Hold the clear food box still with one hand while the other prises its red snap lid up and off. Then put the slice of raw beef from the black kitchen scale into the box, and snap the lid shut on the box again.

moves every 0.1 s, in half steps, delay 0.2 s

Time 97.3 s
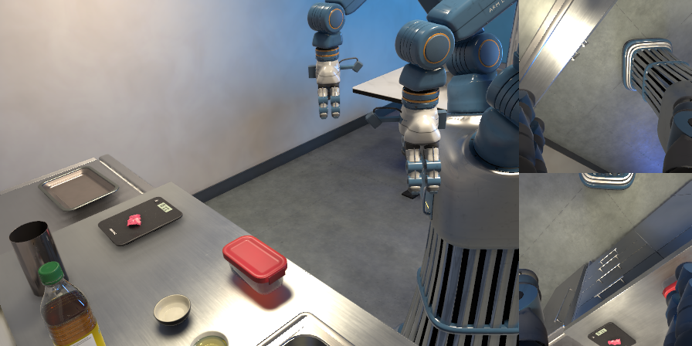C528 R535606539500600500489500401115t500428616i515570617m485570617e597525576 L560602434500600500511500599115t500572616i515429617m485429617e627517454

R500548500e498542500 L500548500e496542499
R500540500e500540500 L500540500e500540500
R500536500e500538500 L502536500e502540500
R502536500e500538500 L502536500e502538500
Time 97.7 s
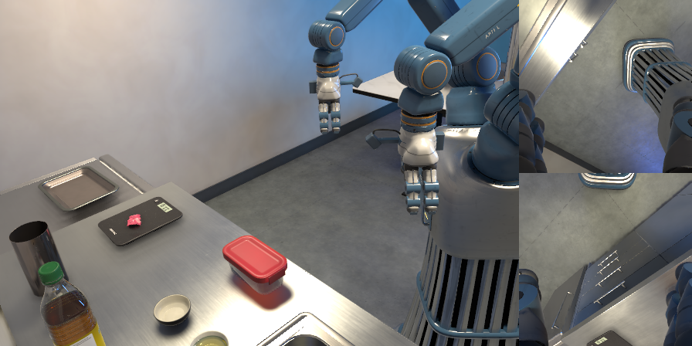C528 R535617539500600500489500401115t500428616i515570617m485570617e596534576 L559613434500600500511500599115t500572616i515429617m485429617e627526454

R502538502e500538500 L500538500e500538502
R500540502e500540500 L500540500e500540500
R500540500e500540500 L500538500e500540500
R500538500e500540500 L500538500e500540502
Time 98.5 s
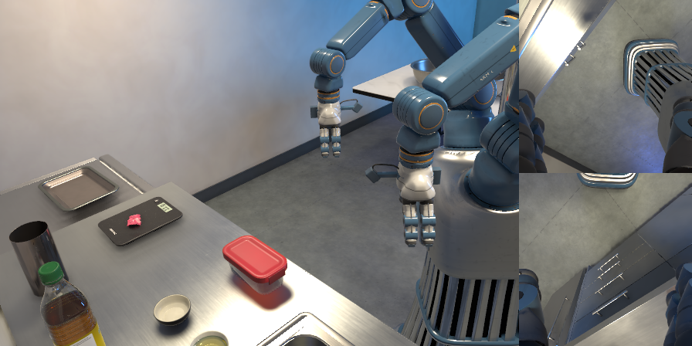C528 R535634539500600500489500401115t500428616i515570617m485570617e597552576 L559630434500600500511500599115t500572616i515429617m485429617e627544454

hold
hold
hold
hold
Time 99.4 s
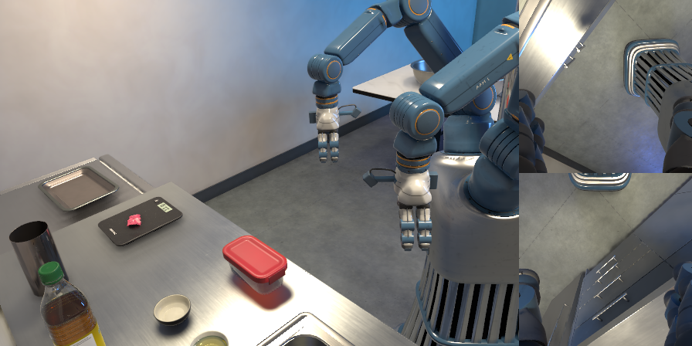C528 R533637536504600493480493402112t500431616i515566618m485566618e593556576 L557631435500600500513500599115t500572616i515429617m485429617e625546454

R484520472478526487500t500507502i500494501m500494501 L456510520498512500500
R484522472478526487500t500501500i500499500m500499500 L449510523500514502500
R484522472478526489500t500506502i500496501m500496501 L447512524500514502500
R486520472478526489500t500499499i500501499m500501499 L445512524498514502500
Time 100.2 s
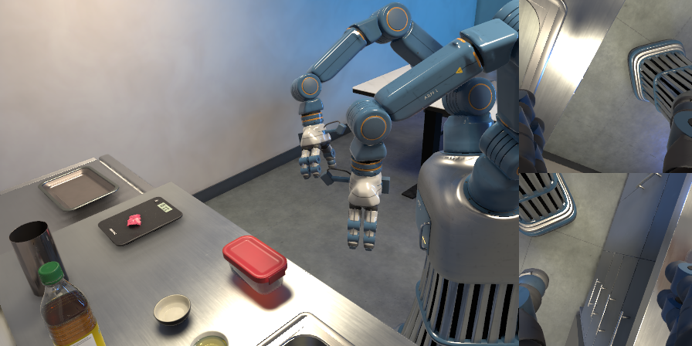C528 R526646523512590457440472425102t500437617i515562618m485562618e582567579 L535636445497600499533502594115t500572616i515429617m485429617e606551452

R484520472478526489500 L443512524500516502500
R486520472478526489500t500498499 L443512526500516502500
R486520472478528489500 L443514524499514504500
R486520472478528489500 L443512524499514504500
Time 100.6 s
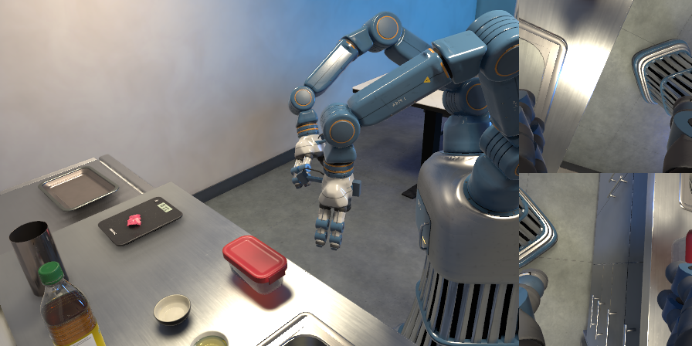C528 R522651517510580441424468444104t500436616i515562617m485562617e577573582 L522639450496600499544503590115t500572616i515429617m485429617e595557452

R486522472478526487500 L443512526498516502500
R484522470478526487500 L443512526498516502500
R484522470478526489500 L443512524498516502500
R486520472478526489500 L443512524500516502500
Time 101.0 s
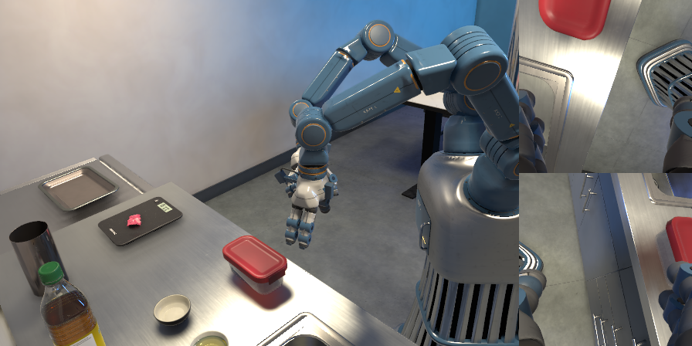C528 R519656510503568427411468467105t500436616i515563617m485563617e573580585 L509642456494600498555505584115t500572616i515429617m485429617e584563455

R486520472478526489500 L443512526501514504500
R486522472478526489500 L443512526499514504500
R486522472478526489500 L443512526498516502500
R486520472478526489500 L445512524498516502500
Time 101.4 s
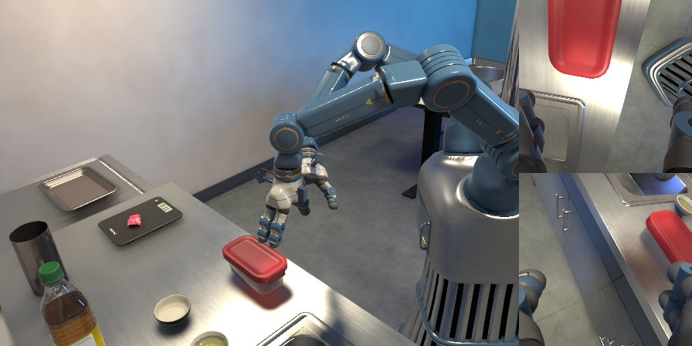C528 R515661504493555417404473491105t500436616i515563617m485563617e569590589 L496645462492600499564506577115t500572616i515429617m485429617e573572458

R486520470478526489500 L446512522499514504500
R486522470478526489500 L452510521498512502500
R486522472476528489500 L458510520500512502500
R486520472476528487500 L466508517500510502500
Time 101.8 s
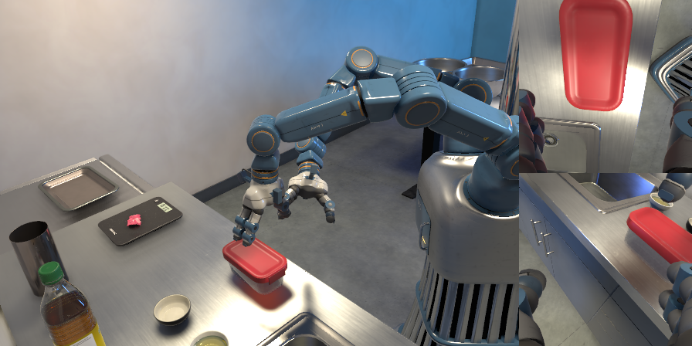C528 R512666497480542412403482514105t500436616i515563617m485563617e565605595 L483648467490600499572508569115t500572616i515429617m485429617e564582464

R486520472478526489500 L473504512500508502500
R488516475483522490500 L479502509500506502500
R491512481487516492500 L487504506
R495506491492510497500 L494502503498502500500
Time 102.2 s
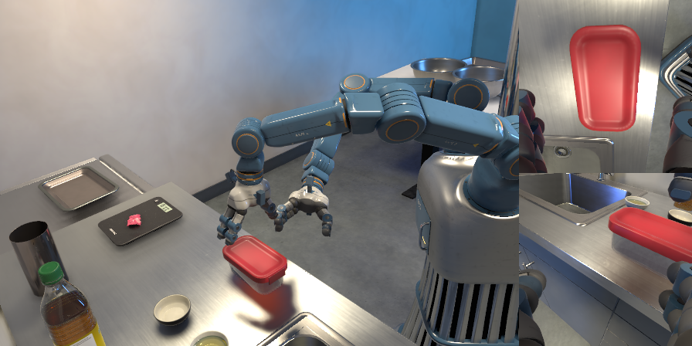C528 R508671491465530411407496536105t500436616i515563617m485563617e565630601 L476649470489599499577509563115t500572616i515429617m485429617e558591468

hold
L500498500
hold
hold
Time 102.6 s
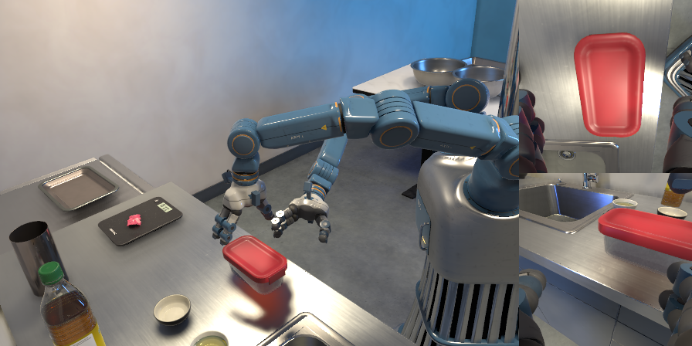C528 R507672489460526412409500542105t500436616i515563617m485563617e566638601 L474650471489599499578509562115t500572616i515429617m485429617e557592469

R502504500 L504510497502500498500
R502506500 L507522493501500496500
L510538486501500492500
L512550482500500488500
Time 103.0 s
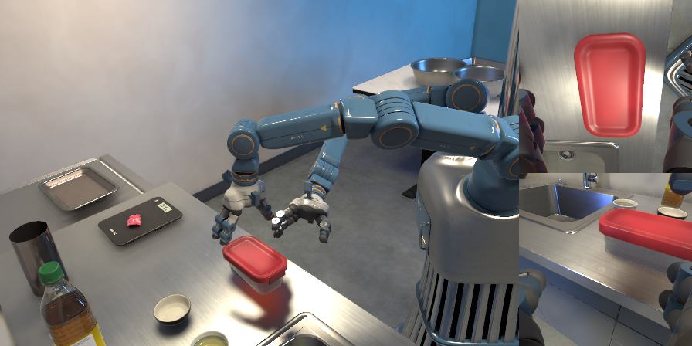C528 R507673489460526412409500541105t500436616i515563617m485563617e567639601 L475651470491600499578508562115t500572616i515429617m485429617e557593469

L510552484500500488500
L509546489501500492500
L505542493
L503536495500500498500
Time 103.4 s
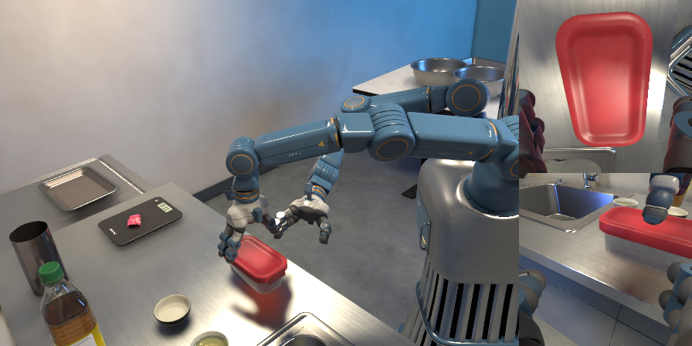C528 R507673489460526412409500541105t500436616i515563617m485563617e567639601 L477662467499600500578501562115t500572616i515429617m485429617e555601468

L502528500
L500520500
L500510500
hold
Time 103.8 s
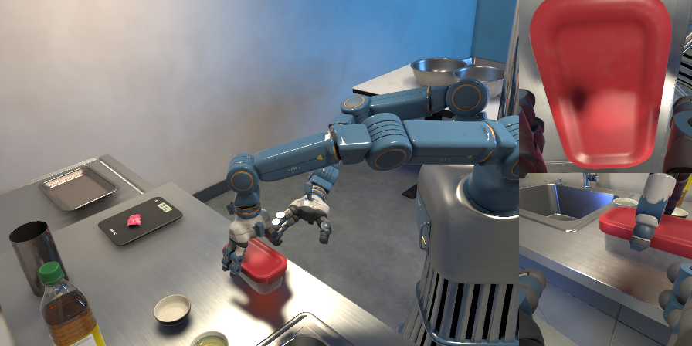C528 R507673489460526412409500541105t500436616i515563617m485563617e567639601 L477669467500600500578500562115t500572616i515429617m485429617e554605468

hold
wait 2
L502498500
hold
hold
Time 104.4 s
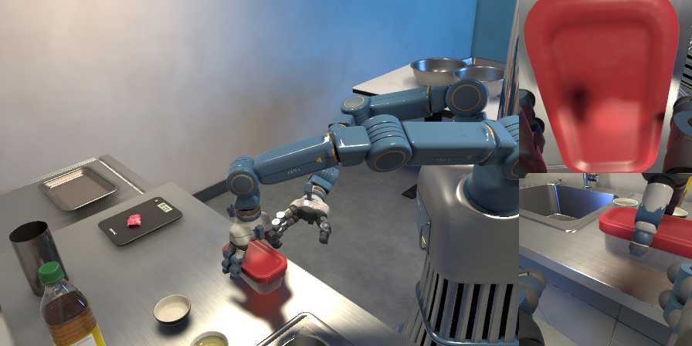C528 R507673489460526412409500541105t500436616i515563617m485563617e567639601 L477670467500600500578500562115t500572616i515429617m485429617e554605468

hold
Lt500495500i500506500m500506500
Lt500489500i500511500m500511500
Lt500488500i500512500m500512500
Lt500489499i500510499m500510499
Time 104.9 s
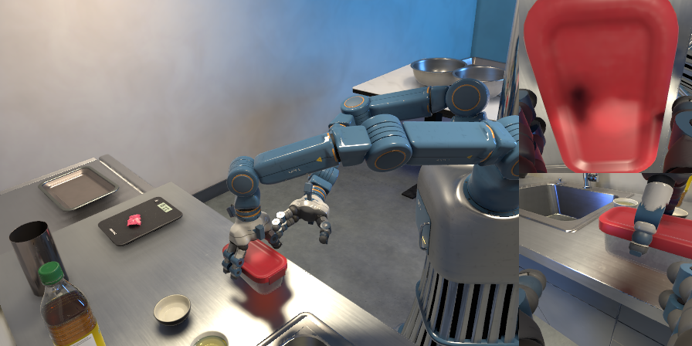C528 R507673489460526412409500541105t500436616i515563617m485563617e567639601 L477670466500600500578500562110t500568617i515435618m485435618e554605468

Lt500490499i500510499m500510499
Lt500499500i500501500m500501500
Lt500492503i500506502m500506502
Lt500484502i500512502m500511502
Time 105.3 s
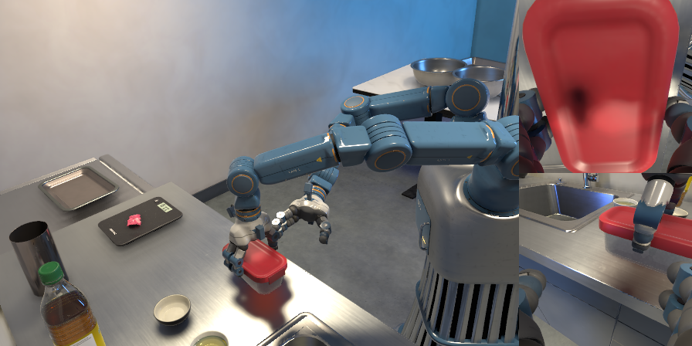C528 R507673489460526412409500541105t500436616i515563617m485563617e567639601 L477670466500600500578500562094t500559615i515443617m485443617e554605468

L502490500t500482502i500514502m500514502
L502478500t500481500i500516500m500516500
L503468495500508500500i500517500m500517500
L509460489500520500500
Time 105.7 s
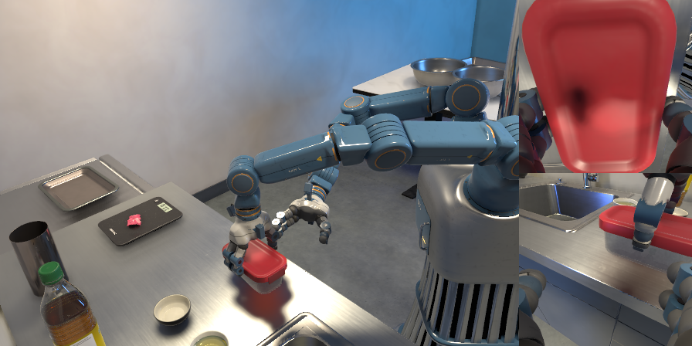C528 R507673489460526412409500541105t500436616i515563617m485563617e567639601 L477668466500600500578500562092t500557617i515442618m485442618e554604468

L512466482500528500500
L513480478500534500500
L513490478500536500500
L513494478500534500500
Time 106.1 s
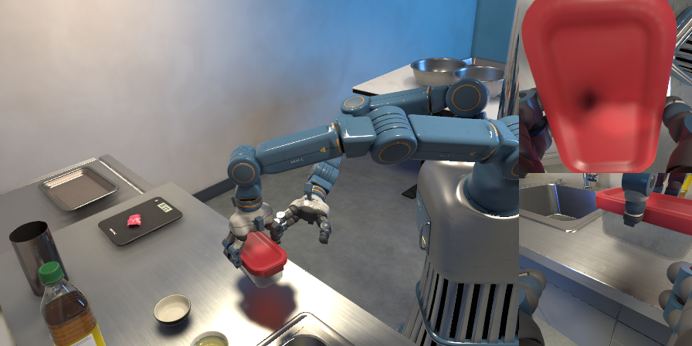C528 R507673489460526412409500541105t500436616i515563617m485563617e567639601 L479662463500600500589500545092t500557616i515443618m485443618e556599465

L515498478500534500500
L515498478500536500500
L513498478500536500500
L513498478500536500500e512494472
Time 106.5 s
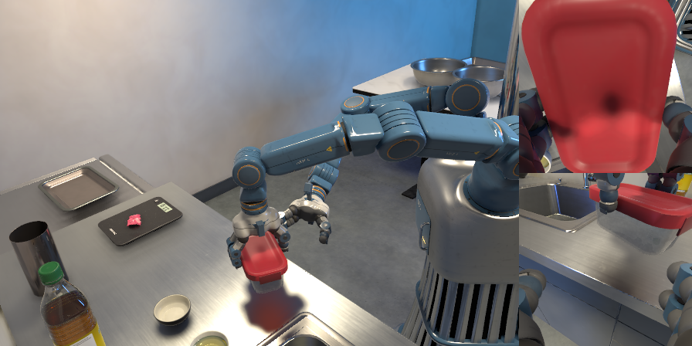C528 R507673489460526412409500541105t500436616i515563617m485563617e567639601 L482662458500600500598500519092t500557616i515443618m485443618e559595460

L513498478500536500500e512494472
L513498478500534500500e511494478
L515498478500534500500e511492480
L515498478500536500500e511492480
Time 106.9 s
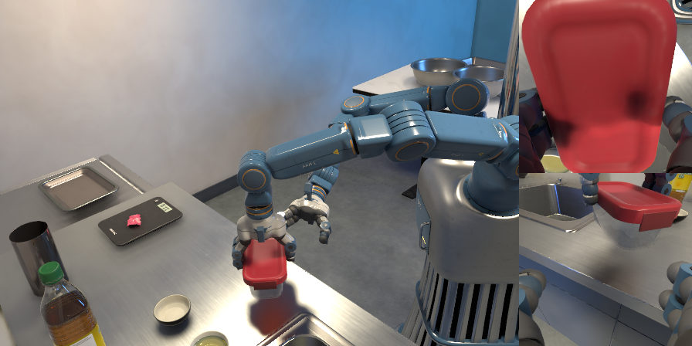C528 R507673489460526412409500541105t500436616i515563617m485563617e567639601 L485661453500600500600500491092t500557616i515443618m485443618e561593455

R497500492 L513502478500536500500e510494483
R493504479 L513510478500534500500
R485510464 L510522484502524500500
R479516448 L505532493500512500500
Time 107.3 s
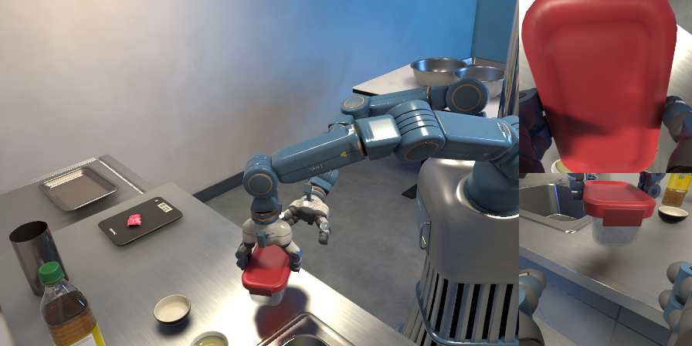C528 R506674487460526412409500541105t500436616i515563617m485563617e566639599 L488663448500600500593500464092t500557616i515443618m485443618e564592451

R474518441 L502534500
R473518439 L502526500
R476518443 L502514498
R479512448
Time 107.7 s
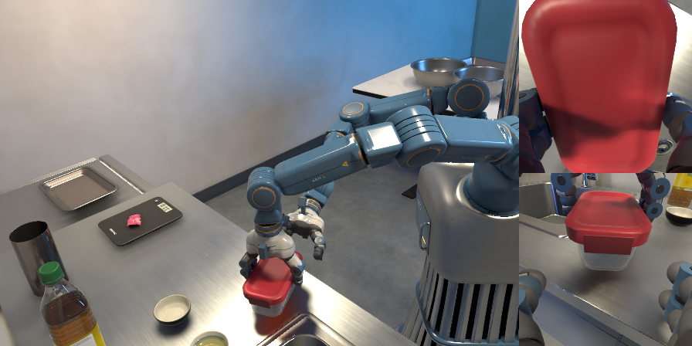C528 R501678474460526412409500541105t500436616i515563617m485563617e562639584 L488670447500600500591500459092t500557616i515443618m485443618e563595449

R482508456
R483504464
R488504471
R490504475
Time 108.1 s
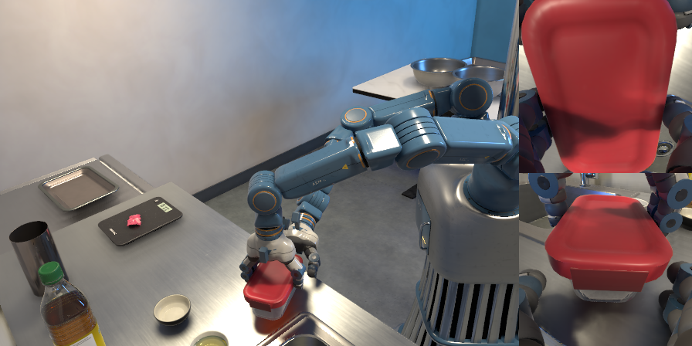C528 R496680464460526412409500541105t500436616i515563617m485563617e561638570 L488670447500600500591500459092t500557616i515443618m485443618e563595449

R494502483
hold
hold
hold
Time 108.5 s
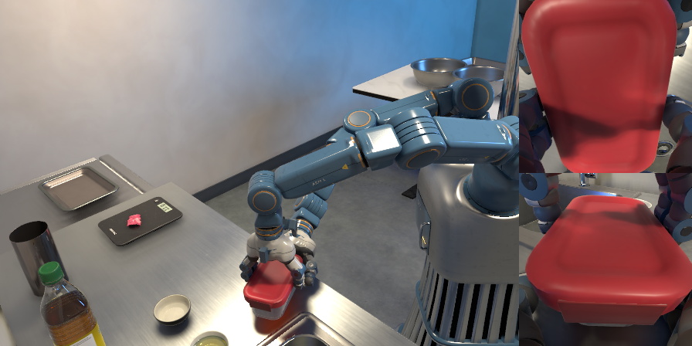C528 R494681460460526412409500541105t500436616i515563617m485563617e561638564 L488670447500600500591500459092t500557616i515443618m485443618e563595449

R500498500
Rt500506500i500494500m500494500
Rt500511500i500489500m500489500
Rt500512500i500488500m500488500
Rt500511500i500488500m500488500
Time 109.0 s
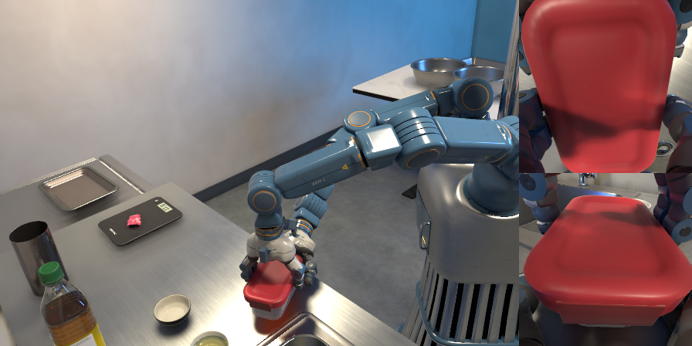C528 R494681460460526412409500541096t500440616i515559617m485559617e561637564 L488670447500600500591500459092t500557616i515443618m485443618e563595449

Rt500511500i500488500m500488500
Rt500511500i500501500m500488500
Ri500499500m500492500 L500498502
Rt500505500i500494500m500497500
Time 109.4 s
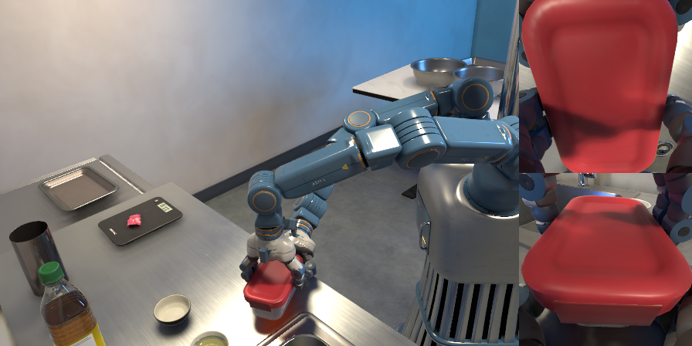C528 R494681460460526412409500541074t500451616i515549617m485546617e561637564 L488670447500600500591500459092t500557616i515443618m485443618e563595449

Rt500511498i500486499m500492499
Rt500516497i500482498m500487498
R500500500 L502496500504500499500
Rt500518497i500482498m500484498 L502490500506500497500
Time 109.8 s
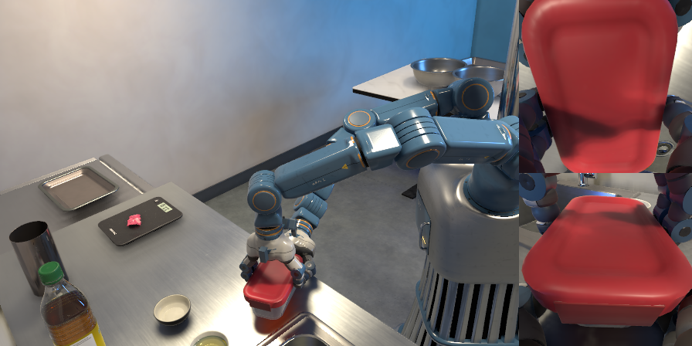C528 R494681460460526412409500541071t500453616i515548617m485546617e561637564 L488670447500600500591500459092t500557616i515443618m485443618e563595449

R498502500 L500486498508500497500
R498504500 L500482498510500497500
R500506500 L502480498508500497500
L500484498
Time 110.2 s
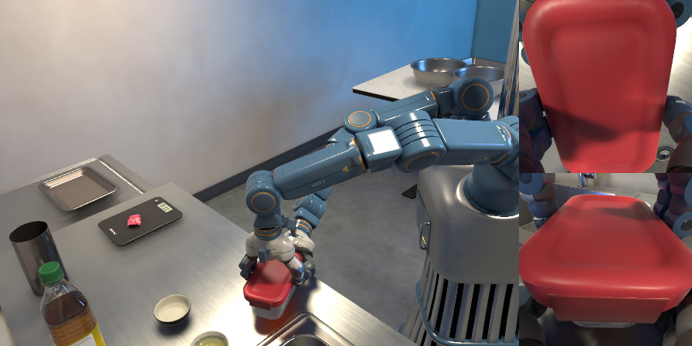C528 R494681460460526412409500541071t500453616i515547617m485545617e561637563 L488668447502600506591500459092t500557616i515443618m485443617e563597449

L497482494496500501500
R502500500 L497478492488500504500
R502498500 L499480494489500506500
L499490496494500503500
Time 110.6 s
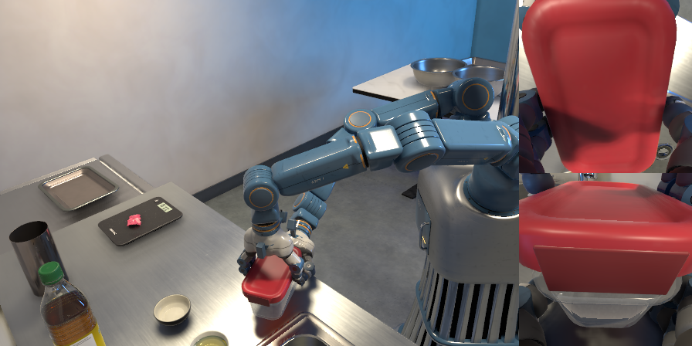C528 R494681460460526412409500541071t500453616i515547617m485545617e561637563 L488664446501600503591500459092t500557616i515443618m485443617e563595450

R500498500500498500500 L500498498498500500500
hold
R500500500
L502498500
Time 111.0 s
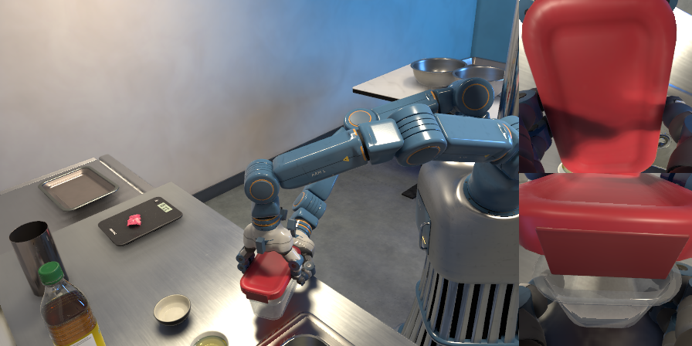C528 R494681460461527412409500541071t500453616i515547617m485545617e561636563 L487663445500600500591500459092t500557616i515443618m485443617e563593450

Rt500509499i500491499m500492499
Rt500499500i500499500m500499500
Ri500501500m500501500
Rt500499500i500502500m500502500
Rt500499500i500502500m500503500
Rt500498500i500503500m500503500
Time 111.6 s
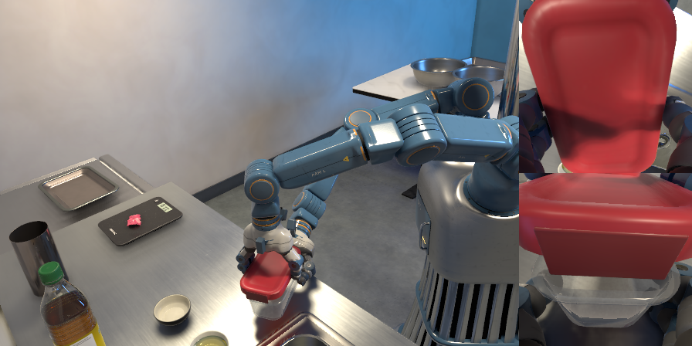C528 R494681460461526412409500541075t500450616i515549617m485547617e561637563 L488663445500600500591500459092t500557616i515443618m485443617e563593450

Rt500491500i500509500m500510500
Rt500486500i500512500m499515499
Rt500487500i500513500m499523498
Rt500490500m499521497
Rt500494500i500506500m499516497
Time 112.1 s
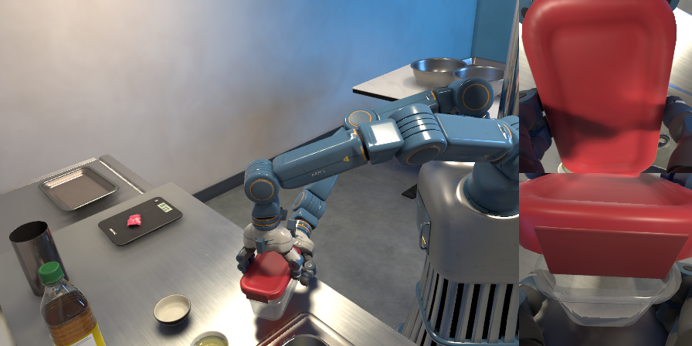C528 R494681460461527412409500541098t500439616i515559617m485560617e561637563 L488663445500600500591500459092t500557616i515443618m485443617e563593450

Rm499509497
Rt500498500m499504499
Rm499501500
Rm500499500
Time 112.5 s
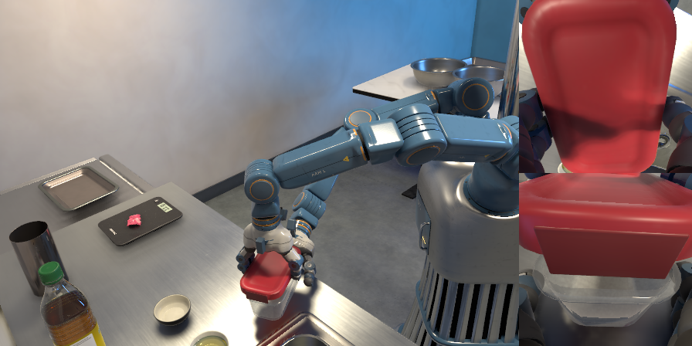C528 R494681460461527412409500541115t500433616i515566617m485575615e561637563 L488663445500600500591500459092t500557616i515443618m485443617e563593450

Rm500497501
Rm500496501
Rm500494502
Rm500493502
Rm500493501
Rm499493501
hold
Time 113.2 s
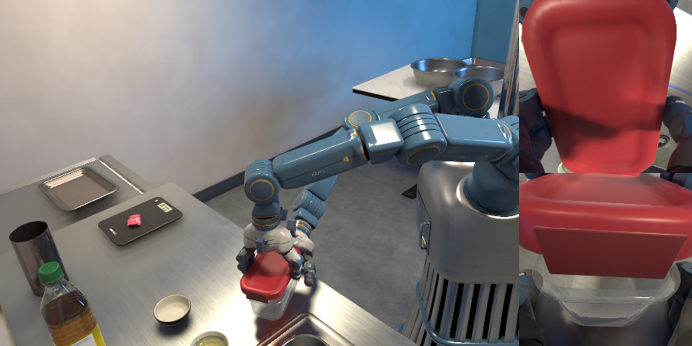C528 R494681460461527412409500541112t500433616i515566617m485569616e561637563 L488663445500600500591500459092t500557616i515443618m485443617e563593450

R505496505
R510494517
R515492534m500500501
R521488548m501502500
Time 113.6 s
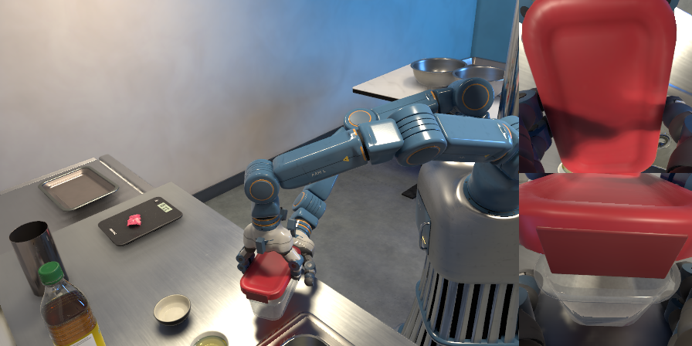C528 R494681461461527412409500541109t500433616i515566617m484564617e561637566 L488663445500600500591500459092t500557616i515443618m485443617e563593450

R526484555
R526482559
R525478565500500500500m500501500 L499498508500504500500
R525472575 L495498521500514500500
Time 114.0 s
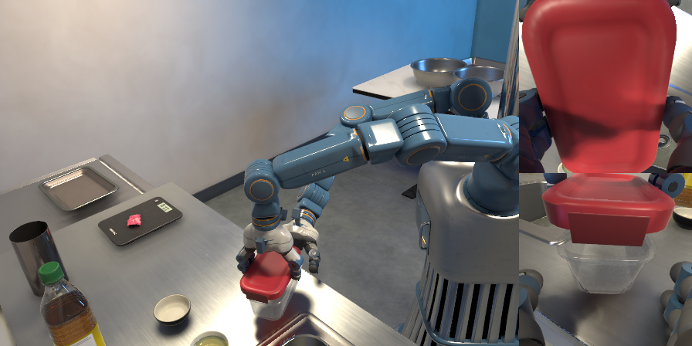C528 R499678472461527412409500541110t500433616i515566617m485565617e562638583 L488663445500600500591500459092t500557616i515443618m485443617e563593450

R526468585 L491498536498524502500
R527464589 L487498548498532502500
R527464589 L483498555498536502500
R527464589 L483500555498536502500
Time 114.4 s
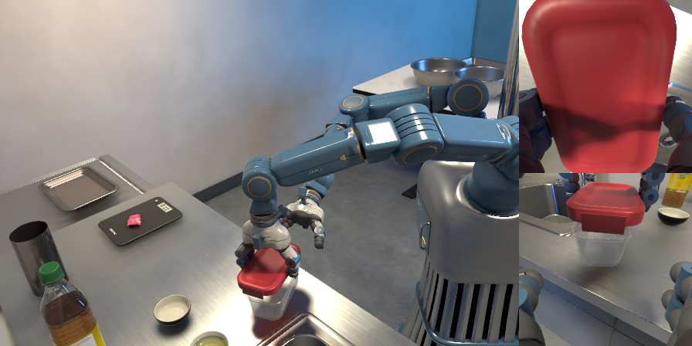C528 R504671490460527412409500541111t500433616i515566617m485566617e566634603 L486663451499600499585500447092t500557616i515443618m485443617e562594453

R527464591 L483500555498536500500
R527464591 L484498557498538500500
R527464589e544424558 L485498555500538502500
R527464589e545416546 L485498553500536502500
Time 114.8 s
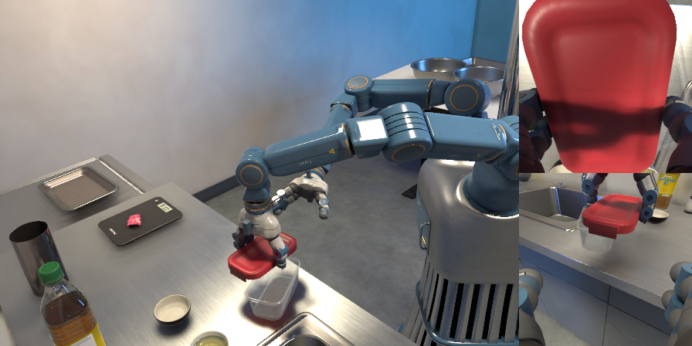C528 R510664510460527412409500541111t500433616i515566617m485566617e575622620 L482663464499600498566500425092t500557616i515443618m485443617e558596460

R527462589 L483498555498536502500
R525464591 L484498557498536502500
R525464591 L484498557498536502500
R527462589 L483500553498536502500
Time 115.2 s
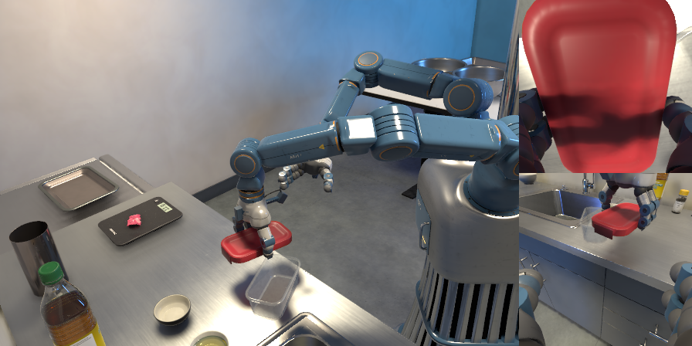C528 R516656530460527412409500541111t500433616i515566617m485566617e586605630 L478662476497600498542500409092t500557616i515443618m485443617e555599467

R524464584 L485510549498534500500
R520470574 L488528544500528500500
R514476559 L492544531500520502500
R509484537 L496556513
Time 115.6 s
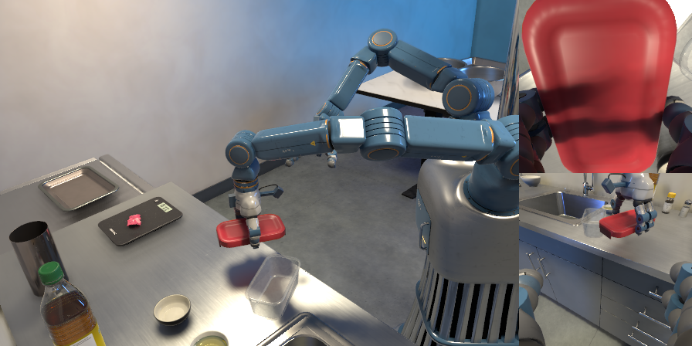C528 R522648549460527412409500541111t500433616i515566617m485566617e599591635 L474664488496600498516499401092t500557616i515443618m485443617e552605476

R507490519 L500558500500502500500
L500552498
L500538500
L502526500
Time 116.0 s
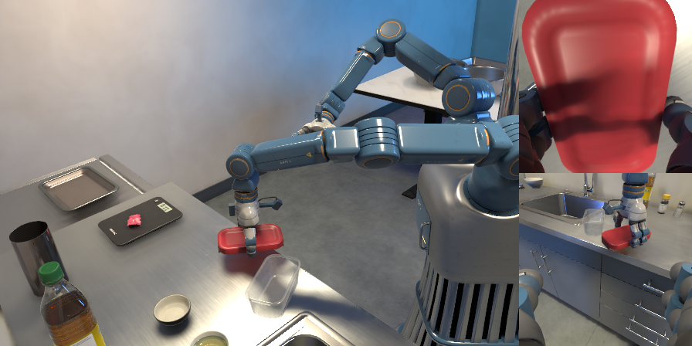C528 R524645557461527412409500541111t500433616i515566617m485566617e602588635 L474676490496600499510499400092t500557616i515443618m485443617e551611477

L502516498
hold
hold
hold
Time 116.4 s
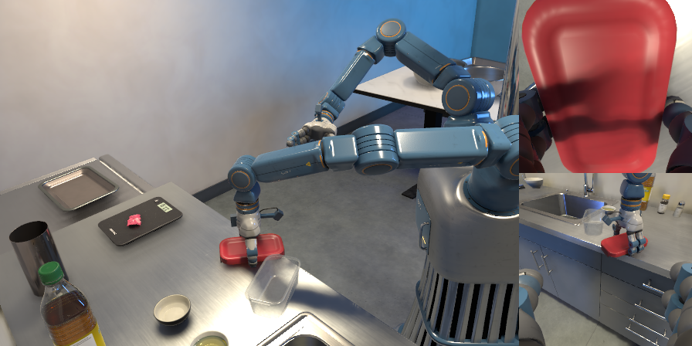C528 R524645557461527412409500541111t500433616i515566617m485566617e602588635 L474682490495600499510499400092t500557616i515443618m485443617e551613477

Lt500492501i500509501m500508501
Lt500499500i500501500m500501500
Lt500501500i500499500m500499500
Lt500501500i500498500m500498500
Lt500502500i500498500m500498500
Lt500502500i500498500m500498500
Lt500509500i500494500m500492500
Li500493500m500493500
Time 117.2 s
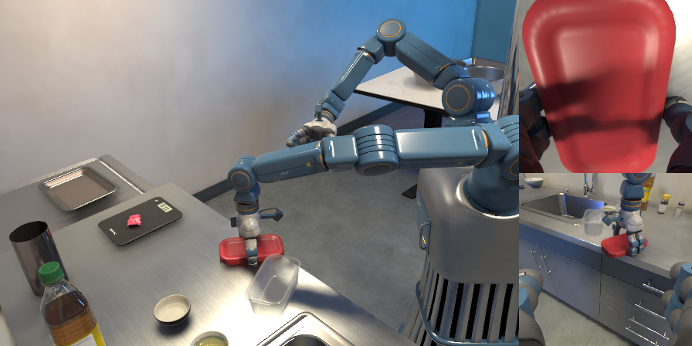C528 R524645557461527412409500541111t500433616i515566617m485566617e602588635 L473682490495600499510499400097t500560616i515440617m485440617e551613477

Lt500506500i500495500m500495500
Lm500499500
hold
hold
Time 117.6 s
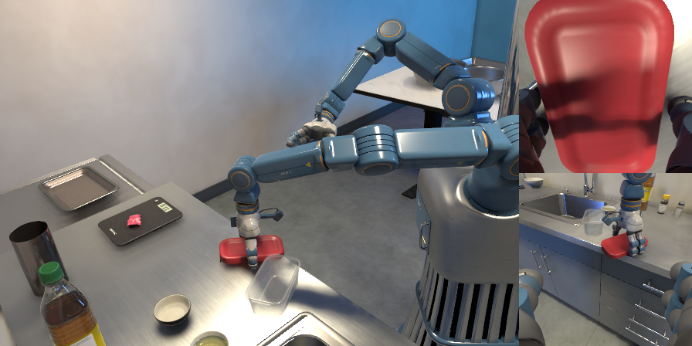C528 R524645557461527412409500541111t500433616i515566617m485566617e602588635 L473682490495600499510499400112t500568616i515433617m485433617e551613477

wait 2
L500492500
L500480500
L504466501
L510454503
L518446501
L525442503e516446471
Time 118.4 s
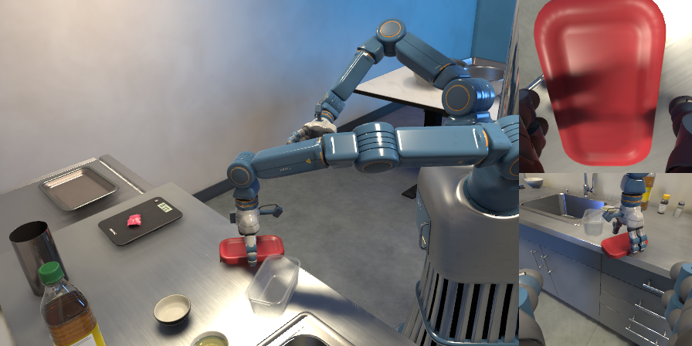C528 R524645557461527412409500541111t500433616i515566617m485566617e602588635 L474676491495600499510499400112t500568616i515433617m485433617e552608476

L525448503
L518464501
L510480501
hold
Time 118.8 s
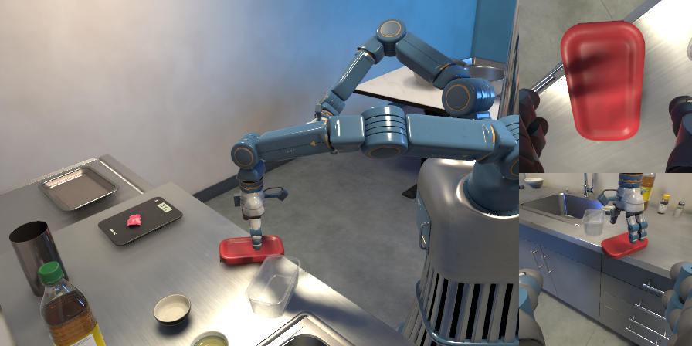C528 R524645557461527412409500541111t500433616i515566617m485566617e602588635 L479665491495600498510499400112t500568616i515433617m485433617e555597471

hold
hold
L506494501507494509500t500495500i500506500m500506500
L512488500515486518500t500489500i500511500m500512500
